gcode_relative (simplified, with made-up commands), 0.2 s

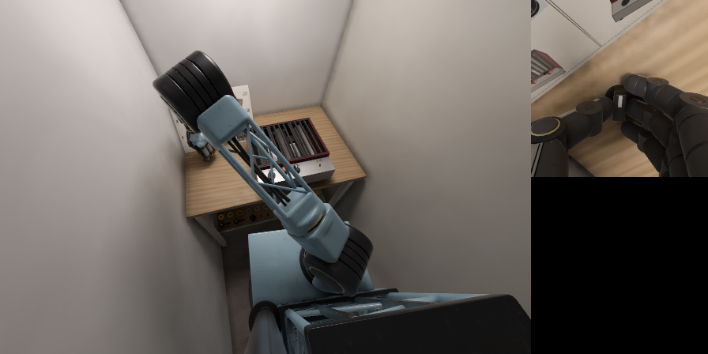R 684 445 32, -1 -2 -100, -52 -86 2, 11, tips 0 -18 176, 30 14 177, 0 16 178, -30 13 178. Base. Camera 9 195 794, 53 -7 -84, -13 -99 0

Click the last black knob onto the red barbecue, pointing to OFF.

G91 G1 X0.0 Y0.0 Z0.0 A0.0 B0.0 C0.0 S0.0
M100 (thumb) 0.0 5.9 -2.4
M100 (index) 0.0 -3.3 -0.7
M100 (middle) 0.0 -3.1 -0.9
M100 (ring) 0.0 -3.5 -0.7
